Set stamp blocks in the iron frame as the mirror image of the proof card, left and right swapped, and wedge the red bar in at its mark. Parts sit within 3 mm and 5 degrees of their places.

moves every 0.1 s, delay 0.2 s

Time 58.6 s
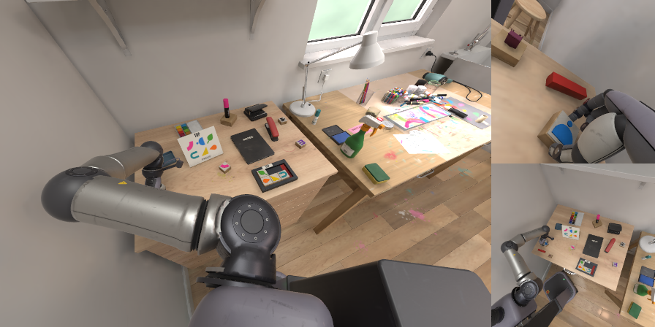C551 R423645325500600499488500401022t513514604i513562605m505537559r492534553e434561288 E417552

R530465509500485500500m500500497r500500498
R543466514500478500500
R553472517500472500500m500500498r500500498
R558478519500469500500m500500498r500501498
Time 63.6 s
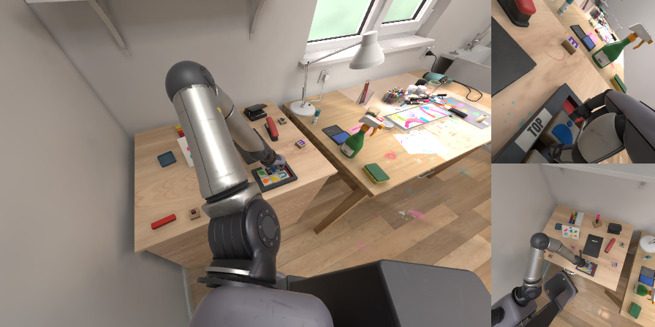C551 R534644362500600501592499538024t512514604i513563605m505538553r492536547e476538332 E417552

R502494500495500512500i500504500m500499504r500499503
R503493501493500517500t500498500m500499506r500499505
R504495500493500518500m500499506
R499496498495500513500m500500505r500500504
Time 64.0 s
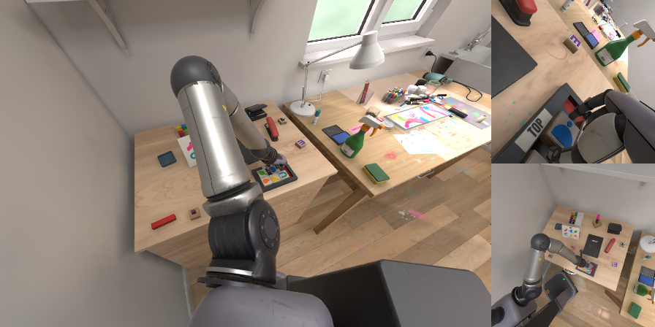C551 R534643363494600498592506538030t512510604i513567605m505537554r492535549e481535332 E417552

R493498495r500500503
R488499494t500501500m500500502
R487499494
R490499496m500500501
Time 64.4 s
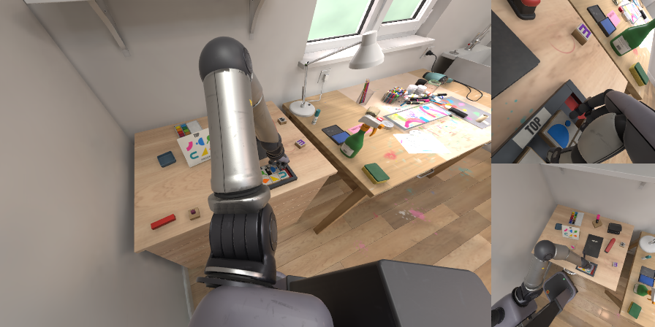C551 R533641362477597492590524537031t512509604i513569605m505537561r492534554e493529331 E417552

R493499497
hold
hold
hold
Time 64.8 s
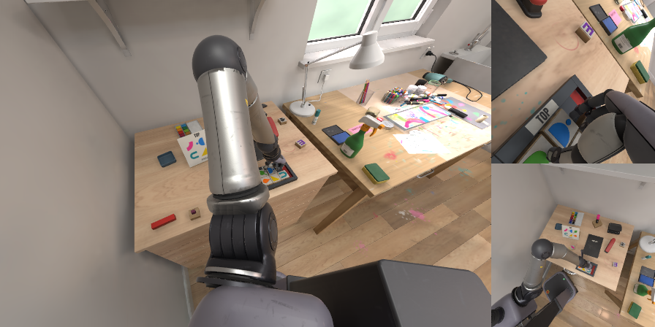C551 R529641361477597492590524537030t512510604i513569605m505536562r492534555e491528330 E417552

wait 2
R501499500
R502496501
R495485502499498499500
R484473503499495497500
